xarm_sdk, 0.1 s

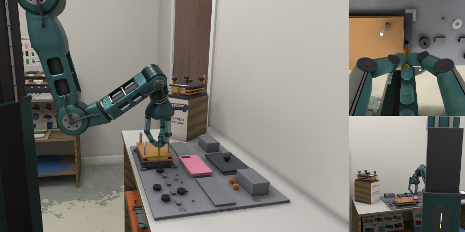R 370 170 106, 0 1 -100, -8 -100 -1, 3, tips 0 -10 152, 8 5 152, -8 5 152. Base. Camera 567 -718 425, -16 96 -24, 98 17 3
arm.set_servo_cartesian([370.0, 170.3, 105.6, -179.5, 0.2, -4.7])
arm.set_gripper_position(16)
arm.move_thumb(0.0, -10.0, 151.9)
arm.move_index(8.0, 4.6, 152.2)
arm.move_middle(-8.4, 4.8, 152.0)
base.move(0.0, 0.0, 0.0)

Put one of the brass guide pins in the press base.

arm.set_servo_cartesian([369.6, 169.5, 89.5, -179.5, 0.2, -4.7])
arm.set_gripper_position(0)
arm.move_thumb(0.0, -0.1, 146.6)
arm.move_index(-5.3, -3.0, 143.8)
arm.move_middle(4.8, -2.7, 143.6)
